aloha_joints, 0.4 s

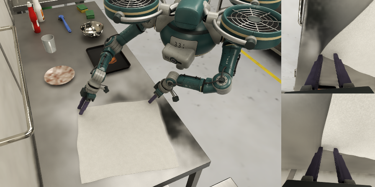R joints 21 48 -26 83 24 -72 65, 401 -434 16, 34 -39 -86, 75 66 0, 30. L joints 60 8 -101 100 63 -55 -13, 192 -110 16, -13 -44 -89, 96 -30 0, 30. Torso joints 629. Camera 1094 150 977, -67 -24 -70, -35 93 1
[1.042, 0.145, -1.756, 1.739, 1.106, -0.960, -0.223, 0.38, 0.374, 0.839, -0.462, 1.441, 0.413, -1.253, 1.139, 0.38, 0.629]

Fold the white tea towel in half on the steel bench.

[1.041, 0.143, -1.754, 1.714, 1.121, -0.950, -0.250, 0.25, 0.386, 0.820, -0.471, 1.426, 0.400, -1.253, 1.141, 0.27, 0.629]
